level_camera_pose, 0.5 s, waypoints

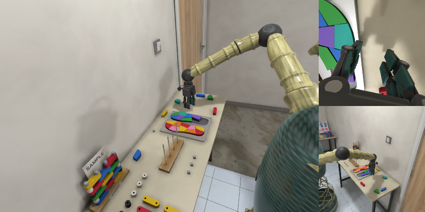R 145 653 1016, 2 100 -1, 71 0 70, 49. Base. Camera 730, -7 53 84, 99 12 0
R536663504502600499571500570049 B500500500

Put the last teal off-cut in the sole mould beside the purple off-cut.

R518666547501600500579499562056
